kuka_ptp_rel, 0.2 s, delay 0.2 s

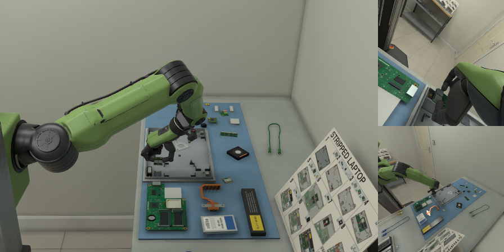R joints -50 126 84 57 46, 447 -381 72, 10 3 -99, -5 100 3, 13, tips 17 27 107, 18 66 108, 6 44 65, -10 42 57. Torso joints 608. Base. Camera -894 -504 978, 87 2 -49, 4 -100 4

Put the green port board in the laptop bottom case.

PTP_REL {A1 -0.16, A2 -0.12, A3 0.08, A4 -0.14, A5 -0.14}
GRIP(0.0)
SET_torso({t1 1.0})
